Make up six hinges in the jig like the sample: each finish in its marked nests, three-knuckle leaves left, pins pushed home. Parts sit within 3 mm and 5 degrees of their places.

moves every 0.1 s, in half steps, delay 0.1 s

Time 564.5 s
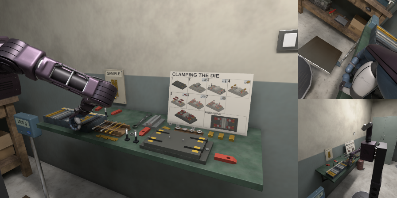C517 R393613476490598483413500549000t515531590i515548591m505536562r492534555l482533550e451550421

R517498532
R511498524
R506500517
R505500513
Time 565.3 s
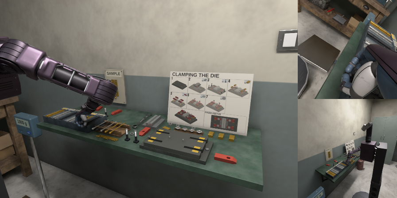C517 R398613484490598483413500549000t515531590i515548591m505536562r492534555l482533550e450550426

R499498501t500493500i499506500
Rt500492500i499507500
hold
R497500500t500498500i500501500
Rt500501500
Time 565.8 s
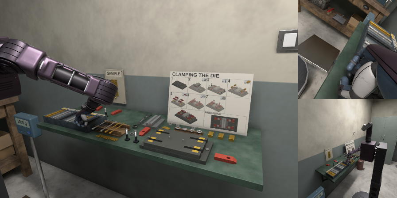C517 R398612484490598483413500549008t515524590i515554591m505536562r492534555l482533550e450549426

R494498495t500501500
R492492488
R497484489
R507476493
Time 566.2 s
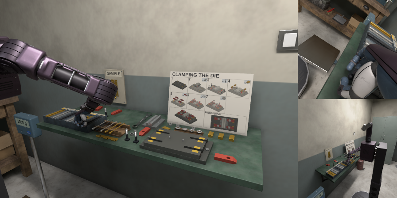C517 R397612483490598483413500549007t515525590i515554591m505536562r492534555l482533550e450549425

R528474496
R552478496
R580484492
R601488490500498500500
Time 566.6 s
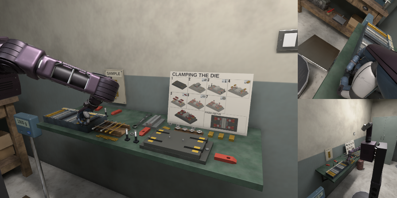C517 R404607482490598483413500549007t515525590i515554591m505536562r492534555l482533550e452546423

R615494487
R620496488500498497500
R614498488
R606498491
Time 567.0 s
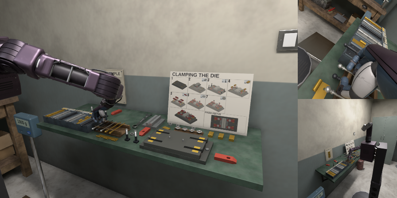C517 R426606480491598483412500548007t515525590i515554591m505536562r492534555l482533550e455542417

R586498492500498500500
R568498494e503490508
R548500495
R534500496
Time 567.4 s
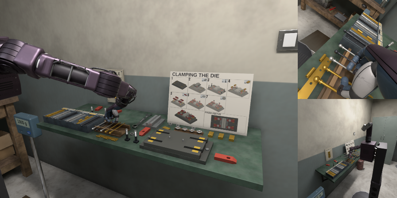C517 R442606479491598483412500547007t515525590i515554591m505536562r492534555l482533550e456540417

R515500498
R506498500
hold
hold
hold
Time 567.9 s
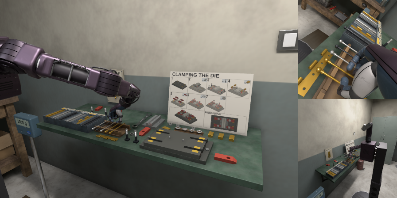C517 R446606479491598483412500547007t515525590i515554591m505536562r492534555l482533550e456539418

R497508497
R497516497
R497526497
R499530499
R499530499
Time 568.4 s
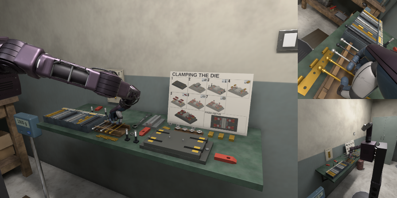C517 R446609478491598483412500547007t515525590i515554591m505536562r492534555l482533550e455541419

R499526499
R497520500
R497516500
R499510499
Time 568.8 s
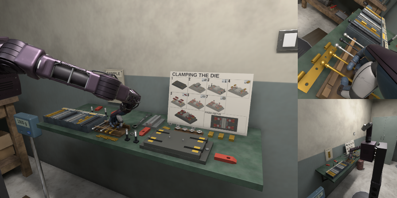C517 R446614478491598483412500547007t515525590i515554591m505536562r492534555l482533550e454544420

R499508499
hold
hold
R497502500
